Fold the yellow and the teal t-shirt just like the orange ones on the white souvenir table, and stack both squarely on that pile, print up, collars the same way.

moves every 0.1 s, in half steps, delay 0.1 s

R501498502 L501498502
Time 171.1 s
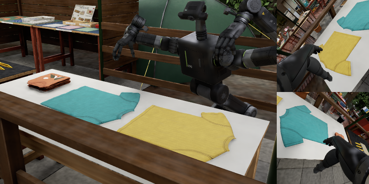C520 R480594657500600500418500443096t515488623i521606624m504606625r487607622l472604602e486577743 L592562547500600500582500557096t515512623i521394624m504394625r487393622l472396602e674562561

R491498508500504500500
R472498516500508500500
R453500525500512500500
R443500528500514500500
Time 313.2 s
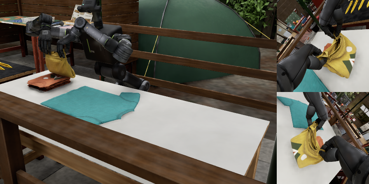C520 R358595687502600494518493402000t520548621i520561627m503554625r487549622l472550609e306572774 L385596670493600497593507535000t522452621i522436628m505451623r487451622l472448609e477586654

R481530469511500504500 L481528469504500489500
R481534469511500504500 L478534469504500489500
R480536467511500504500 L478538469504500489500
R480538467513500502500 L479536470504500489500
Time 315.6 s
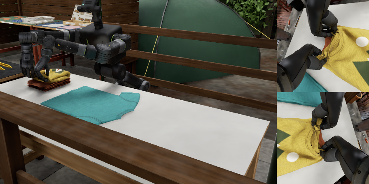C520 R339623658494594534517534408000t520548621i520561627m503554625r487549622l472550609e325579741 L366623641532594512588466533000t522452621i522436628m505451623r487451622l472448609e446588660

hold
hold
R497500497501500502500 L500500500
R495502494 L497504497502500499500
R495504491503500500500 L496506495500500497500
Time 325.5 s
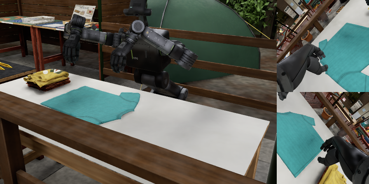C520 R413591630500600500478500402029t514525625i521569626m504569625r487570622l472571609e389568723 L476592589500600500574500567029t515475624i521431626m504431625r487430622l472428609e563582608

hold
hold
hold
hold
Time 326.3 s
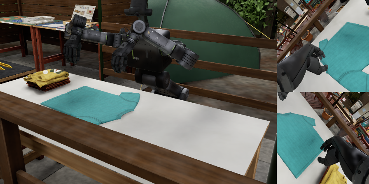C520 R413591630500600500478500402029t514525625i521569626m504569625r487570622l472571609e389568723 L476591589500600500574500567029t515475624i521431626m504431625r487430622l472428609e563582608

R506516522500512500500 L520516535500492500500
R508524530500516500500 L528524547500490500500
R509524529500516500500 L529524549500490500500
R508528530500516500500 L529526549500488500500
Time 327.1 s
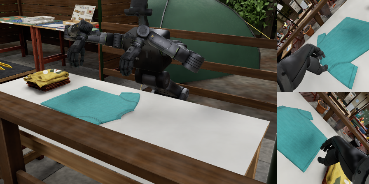C520 R415601639500600500461500408029t514525625i521569626m504568625r487569622l472571609e387571729 L485601604500600500565500576029t515475624i521431626m504431625r487430622l472428609e572586608

R508538528500514500500 L527538543500490500500
R508538525500510500500 L523538539500492500500e517510504
R508538522500508500500e497510508 L519538534502494499500
R507538518500508500500e498508504 L519538531502496499500
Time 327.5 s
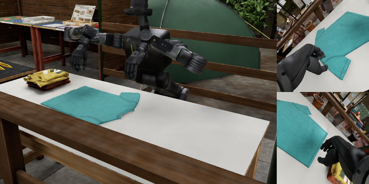C520 R417609644500600500452500412029t514525625i521569626m504568625r487569622l472571609e385574732 L491609613499600500560501580029t515475624i521431626m504431625r487430622l472428609e576589609

R509538516500508500500 L519538528500496500500
R507538515 L517538525500496500500
R507536515501504502500 L512536524500496500500
R506534513500504500500 L511534519500496500500
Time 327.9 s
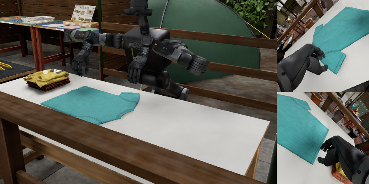C520 R419617647500600500448500415029t514525625i521569626m504568625r487569622l472571609e385576733 L494617619499600500557500582029t515475624i521431626m504431625r487430622l472428609e579592610

R506532510500504500500 L509532516
R502530509 L508530512500498500500
R504528507500502500500 L506528510
R502524506 L504524507
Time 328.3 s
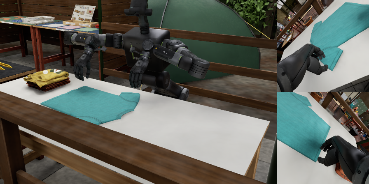C520 R420624649500600500446500416029t514525625i521569626m504568625r487569622l472571609e384579733 L496624622499600500555501583029t515475624i521431626m504431625r487430622l472428609e580596611

R503520503 L502520506
R501512502 L501514504
L501504502
hold
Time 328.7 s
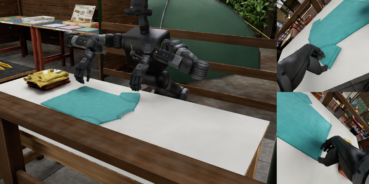C520 R420629650500600500445500416029t514525625i521569626m504568625r487569622l472571609e384582734 L496629623499600500555500583029t515475624i521431626m504431625r487430622l472428609e581598611

hold
R500502503t501502499i500498499m500499500r500499500 L502502499
R500508503 L502508499
R500514503t500501500i500499500 L502514499
R500516503 L502516499
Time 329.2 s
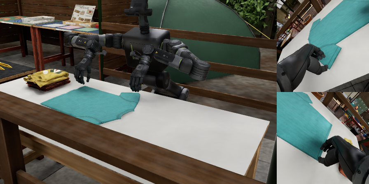C520 R420630650500600500445500416026t515526624i521567625m504568625r487568622l472571609e384582734 L497630622500600500555500583029t515475624i521431626m504431625r487430622l472428609e581599612

R500518503 L503518497499498498500
R501518504e500502500 L503518497
R501514504 L502516499
R500510503500500500500 L502512499
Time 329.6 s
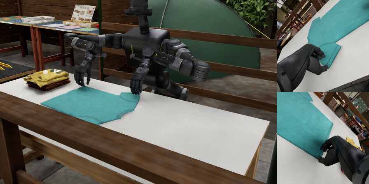C520 R420634650500600500445500416026t515526625i521567626m504567625r487568622l472571609e384584734 L497633622500600499555500584029t515475624i521431626m504431625r487430622l472428609e582601612

R501506502 L502504499500500500500
hold
R501498502
hold
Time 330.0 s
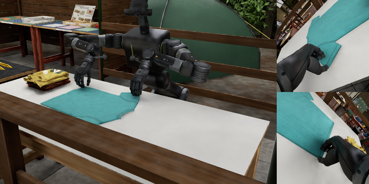C520 R420635651500600500445500416026t515526625i521567626m504567625r487568622l472571609e384584734 L497635621500600500555500584029t515475624i521431626m504431625r487430622l472428609e583601612

hold
L500500503
R501502502 L500502503
R501504502 L501504502
R501506502 L501506502
R500504500 L501506502
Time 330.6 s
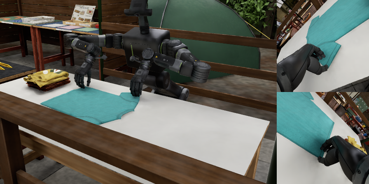C520 R420636651500600500445500416026t515526625i521567626m504567625r487568622l472571609e384585734 L497636621500600500555500584029t515475624i521431626m504431625r487430622l472428609e583602612

R501504502 L500506503
R501504502 L501506502
R501506502
hold
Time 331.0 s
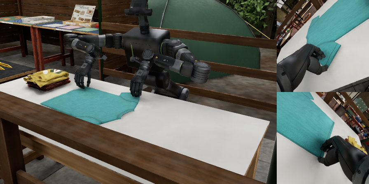C520 R420637651500600500445500416026t515526625i521567626m504567625r487568622l472571609e384585734 L497637621500600499555501584029t515475624i521432625m504431625r487430622l472428609e583602613

Rm500501501
R500504500t501504499i500498499r500496500l500495500 Lt501499500i500501500r500504500l500504500
R499504498t501513497i500493499m500498500r500494500l500493500 L499504498t501488497i500506498m500503499r500506500l500506500
R497504497t502524492i500488496m500495498 L497504497t503475492i500513496m500506498
R497504497t504533486i499482494m500492497r500497500 L496504495t504465485i499519494m501509497
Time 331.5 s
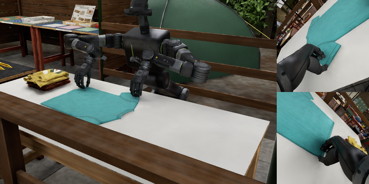C520 R419637650500600500445499416009t516538622i521561624m504564624r487563622l472565609e384585734 L496637620500600499554501584014t516464622i521437624m504434624r487436622l472433610e583602613

R497502497t504528486i499484494m500492497r500497500l501498500 L497502497t503473487i499516495m501508498r500502500l500502500
R497500497t503519490l500498500 L497500497t502482491i499513496m500506499r500503500l500503500
R496502495t504517491i500485495m501495499r500497500l500497500 L498502494t503481491i500514496m500504500r500504500l500504500
R496504495t504518490i500484494m501495499r500497500l500496500 L496504493t503480490i500516495m500504499r500504500l500504500
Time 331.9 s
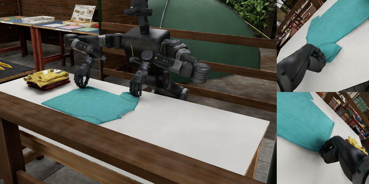C520 R419637649500600500445500416000t515549618i520558623m504558622r487560622l472562609e384586733 L496637620500600500555500584000t516455619i520441623m504442622r487438622l472436610e582603612

R496504495t504519490i500484494m500495499r500497500 L496504493t503479489i500517494m500504499r500504500l500504500
R496504495i499485494m500494499r500496500l500496500 L498504494t503478488i499518493m500505499r500504500l501504500
L499504496502500499500
R499504498t505516491i498487495m500494499r500497500l500497500 L500504497t502477488i499519493
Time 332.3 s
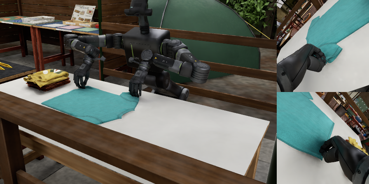C520 R418638648500600500445500416000t514553617i522552622m504556622r487556622l472558610e384586733 L495637618500600499555501584000t517455620i521441624m504445622r487443622l472441610e582603612

R500498500500500500500t501489507i498503503m500501503r500495500l500495500 L501498502500500500500m500504499r500501499l500502500
Ri498502503m500500503r500494500l500494500 Lt503476487r500502500
Rt501491506i498500502m500499502r500494500l501494500 Lt502475487i497520492m500504499r500502500l500502500
Rt502495504i499496501m500496501r500496500 Li496521491m500504498r500502500l500502500
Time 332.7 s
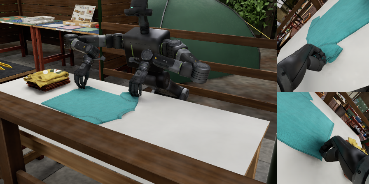C520 R418637647500600499445499416000t513548621i521553625m504555625r487550622l472552610e384586733 L495637618500600500555501584000t518454620i524441625m504447622r487445622l473443610e582603612

Rt502497503i500495499m500495500 Lt502475486m500505498r500502500
Rt502498502i500494499m500494500 Li497523491r500502500l500502500
Rt502499501m500493499 Lm501505498
R501506504t503511495i498490496m501494497 Lt504475485
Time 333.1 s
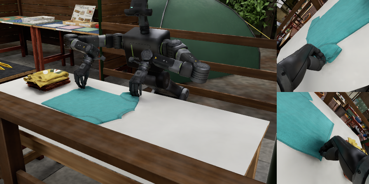C520 R418637647500600499445499416000t513547624i522552626m503551627r487547622l473549610e384585733 L495637618500600500555501584000t514453621i516440626m503447623r487448622l472446610e582602612

Rt505526487i497482492m501491495 Lt506474485i504524490r500501500
Rt507535479i496476488m502488492 Li504525490m501506498l500501500
Rm502488493
Rt508531481i497478489 Lt503473485
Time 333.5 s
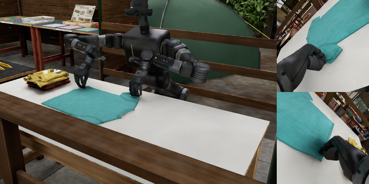C520 R418637647500600499445499416000t512552622i522549625m502550625r487547622l473549610e384586733 L495637618500600499555501584000t517453621i521441626m505447623r487449622l472446610e582602612

Ri497480490 Lm500506497r500501500
Ll500501500
Lt503472484i498525489m500507497
Li498526489r500501500
hold
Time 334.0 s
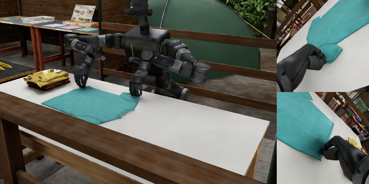C520 R418637648499600499445499416000t515552622i522549625m507552625r487547622l473549610e384586733 L495636618500600499555501584000t518453621i522440626m504448623r487449622l472448610e582602612

Ll500501500
Lt502472483r500501500
Lm501506497
hold
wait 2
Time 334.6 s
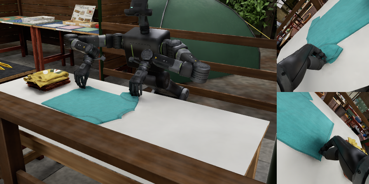C520 R418637648499600499445499416000t515552622i522549625m507552625r487547622l473549610e384586733 L495636618500600499555501584000t519453622i524441627m505449623r487451622l472449610e582602612

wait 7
R501498502t505528483i496481490m498488494
R501492502t503515492i498489495m498492496r500503500l499503500
R503486500t501496500i499502500m498500499r500508500l498507500
R503484500502502499500t501489502i499504500m499501499r500506500l499506500
R503486500t501485503i499509501m499506500r500508500l500506500
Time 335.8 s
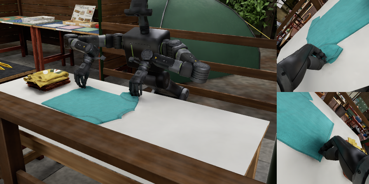C520 R418636648500600500445500416000t514551622i523549625m505552625r487550622l472552610e384585733 L495636618500600499555501584000t519453621i524441627m505449623r487451622l472449610e582602612

R501492502t501489503i499503500m500502500r500502500l501502500
R504494502t502484504i500508501m500507501r500506500l500506500
Rt501492502i499502500m500502500r500502500l500503500
R504496502t500491500i499507500m500507500r500507500l500507500
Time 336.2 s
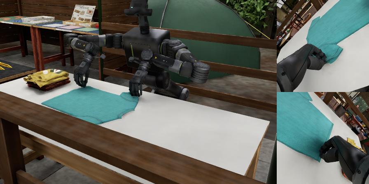C520 R419634648500600501445501417001t515540624i522555626m504556625r487557622l472558610e384584732 L495636618500600499555501584000t519453621i524441627m505449623r487451622l472449610e582602612

R504496502t500498500i499501500m500501500r500501500l501501500
R504498502t500494500i500506500m500506500r500506500l501506500
R504500502t500498500i500502500m500502500r500501500l500502500
R503504500t500493500i500507500m500507500r500507500l500507500
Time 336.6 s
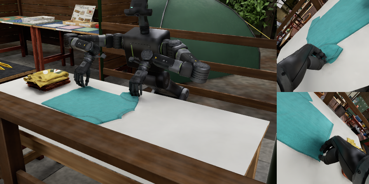C520 R419634648500600501445501417012t515533624i521560626m504561625r487562622l473563610e384584732 L495636618500600499555501584000t519453621i524441627m505449623r487451622l472449610e582602612

R501506502t500498500i500502500m500501500r500501500l500501500
R501510502t500494500i500506500m500506500r500506500l500506500
R501510502t500494500i500506500m500506500r500506500l500506500
R501506502
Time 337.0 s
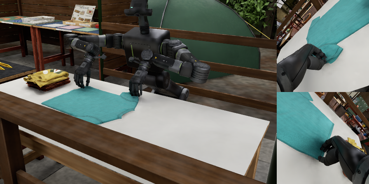C520 R420635648500600501445501417023t515528624i521566626m504565625r487566622l473568610e384585731 L495636618500600499555501584000t519453621i524441627m505449623r487451622l472449610e582602612

hold
hold
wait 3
R501502502
R501504502
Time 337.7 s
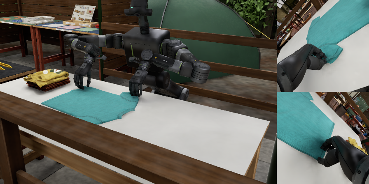C520 R420636648500600501445501417034t515523624i521571626m504571625r487572622l473574610e384585731 L495636618500600499555501584000t519453621i524441627m505449623r487451622l472449610e582602612

R501506502
R501506502
R501506502
R500506503
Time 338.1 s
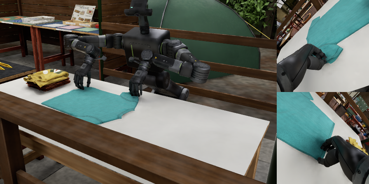C520 R420637648500600500444500417033t514523624i521571625m504571625r487572622l473574610e384586731 L495636618500600499555501584000t519453621i524441627m505449623r487451622l472449610e582602612

Ri500501500
Rt501500500
R501508502
Rt501502500i500499500m500500501r500498500
R500506500t501507499i500498500m500499500r500494500l500494500
R499506498t502517496i500492498m500497499
R497506497t503529490i500486496m500493498r500495500
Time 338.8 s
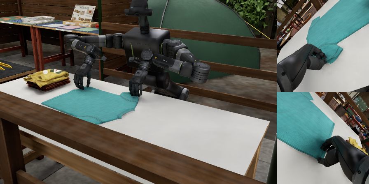C520 R419637647500600500444500417029t515526624i521569625m504569625r487568622l472571610e384586731 L495636618500600499555501584000t519453622i524441627m505449623r487451622l472449610e582602612

R497506497t504534485i499481494m500491497l500497500
R499504498t503524488m500492498r500497500l500497500
R499502498t502516492i499487496m500494499r500497500l500497500
R497504497t502517492i500486496m501494499r500496500l500496500
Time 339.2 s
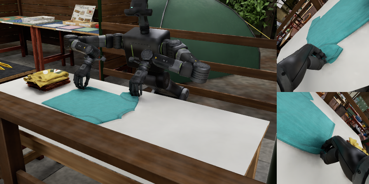C520 R419638646500600500445500417000t517547618i520560623m504562622r487564622l472566610e384586731 L495636618500600499555501584000t519453622i524441627m505449623r487451622l472449610e582602612

R496504495500500500500t502518491i500485495m501494499r500496500
R495506497t503519491i500484495m500493499r500496500l500496500
R495506497t502520490i499483494m500493498r500497500
R495506497t502521489m500493498r500497500l500497500
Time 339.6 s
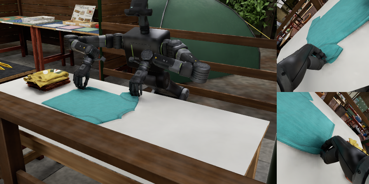C520 R418637645500600500445500417000t517546619i521560624m504559623r487559622l472562610e384586730 L495636618500600499555501584000t519453621i524441627m505449623r487451622l472449610e582602612

R496508495t503522488i499482493m501493497l500497500
Rr500498500
R497506500i500481493m500492497
hold
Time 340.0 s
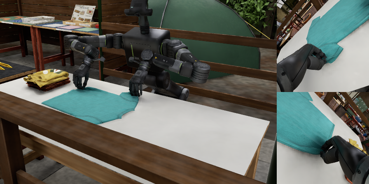C520 R418637644500600500445500417000t516546619i520560624m505559624r487557622l472558610e385587730 L495636618500600499555501584000t519453622i524441627m505449623r487451622l472449610e582602612

R498506501t503523487r500499500l500499500
Ri500480492m501492497r500498500
Rt504524487
Rt504524487i501480492m501492497l500499500
R498506504m500492497
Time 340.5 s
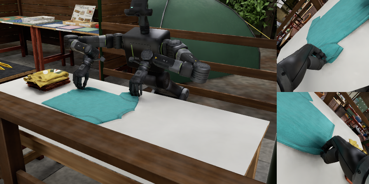C520 R418637644500600500445500417000t515546620i517559625m504558624r487555622l472557610e385587730 L495636618499600499555501584000t519453622i524441627m505449623r487451622l472449610e582602612

Rt505525487
Rt504525486m500491496r500499500l500499500
R500506503i502479491m501491496
Rt504525486i502478491l500499500 L498500501
R500502503503500497500 L497492500
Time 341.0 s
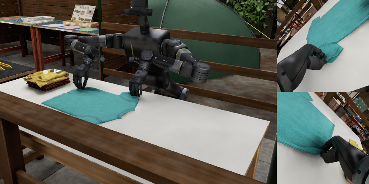C520 R417637644500600500445500417000t516546620i520560625m503558624r487554622l472556610e385586730 L495636618500600499555501584000t519453621i524441627m505449623r487451622l472449610e582602612

R501498502t502525486m501492497r500499500l501499500 L497484497502500499500
R500494500504500499500i491485493m500492497l501498500 L496474493502500499500
R499490498504500499500t504522487i491486494r500498500 L495468491503500497500
R497486497505500496500 L491464489503500497500
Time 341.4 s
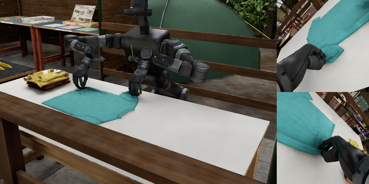C520 R417637644501600501445502417000t515551619i529554624m504556624r487553622l473555610e385586729 L494634617500600500555499584000t519453621i524441627m505449623r487451622l472449610e581601612

R497484497505498496500t506522487i493482492m502490496 L490464488503502497500
R496484495505498496500t506522487r500499500l500499500 L487464485503502497500
R496484495505500496500 L487462482503500497500
R495484494505500496500i492487494m501488495r500499500l500499500 L483460478504500499500
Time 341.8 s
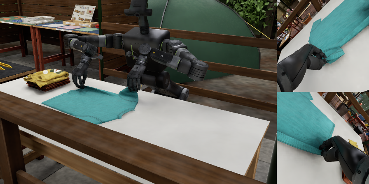C520 R417634643503600505445506416000t515554618i528550623m504557625r487551622l473553610e385585729 L492627615502600503555496583000t519453621i524441627m505449623r487451622l472449610e578598610

R493484492506500498500 L481458474504500499500
R492484491506500498500 L478458469503500497500
R491484489506500498500i494484492m501487494 L475462468505500496500
R491484489506500495500l500499500 L476468466505500496500
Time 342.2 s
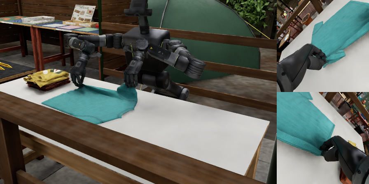C520 R415631641505599509445510417000t513554618i525552624m504558626r487551622l473553610e386583727 L488619609504600506555493583000t519453621i524441627m505449623r487451622l472449610e573595609

R491486489506500495500 L474472464506500498500
R491490489506500495500r500499500 L474476464506500498500e472482495
R494490490506500498500 L474478464505500496500
R494490490506500498500 L474482464505500496500
